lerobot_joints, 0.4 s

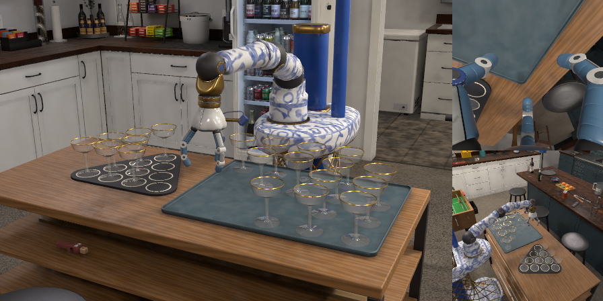R joints -17 67 -50 35 45 85 -9, 716 38 147, 8 -2 -100, 100 0 8, 90, tips 0 -53 147, 46 26 147, -46 26 147. Torso joints 589. Base. Camera 1926 750 633, -84 -45 -31, -47 88 -2
{"j1.pos": -17.0, "j2.pos": 67.4, "j3.pos": -50.2, "j4.pos": 34.5, "j5.pos": 44.9, "j6.pos": 84.6, "j7.pos": -8.7, "grip.pos": 63, "thumb_x.pos": 0.0, "thumb_y.pos": -52.8, "thumb_z.pos": 146.5, "index_x.pos": 45.7, "index_y.pos": 26.3, "index_z.pos": 146.6, "middle_x.pos": -45.9, "middle_y.pos": 26.5, "middle_z.pos": 146.8, "t1.pos": 589.2, "forward.pos": 0.0, "left.pos": 0.0, "turn_left.pos": 0.0}

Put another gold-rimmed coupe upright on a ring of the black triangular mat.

{"j1.pos": -16.8, "j2.pos": 67.6, "j3.pos": -50.2, "j4.pos": 34.1, "j5.pos": 45.0, "j6.pos": 84.7, "j7.pos": -8.5, "grip.pos": 64, "thumb_x.pos": 0.0, "thumb_y.pos": -52.5, "thumb_z.pos": 146.5, "index_x.pos": 46.1, "index_y.pos": 26.1, "index_z.pos": 146.6, "middle_x.pos": -46.2, "middle_y.pos": 26.7, "middle_z.pos": 146.8, "t1.pos": 589.2, "forward.pos": -1.0, "left.pos": 88.6, "turn_left.pos": -0.1}
